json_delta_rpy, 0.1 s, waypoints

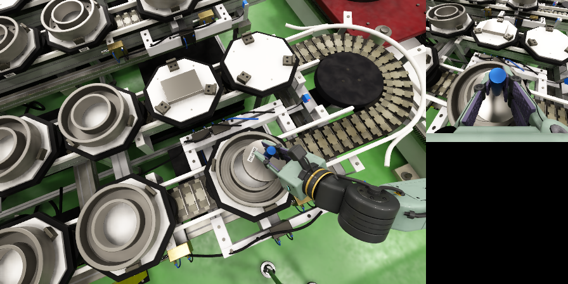R 502 500 1059, 36 68 -64, 89 -46 1, 20. Camera 323 542 1575, 28 17 -94, 39 -92 -5

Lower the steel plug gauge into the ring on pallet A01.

{"arm": {"position": {"x": -20.4, "y": 17.6, "z": -13.5}, "rotation": {"roll": 0.0, "pitch": -0.5, "yaw": 1.5}, "grip": 0.00}}
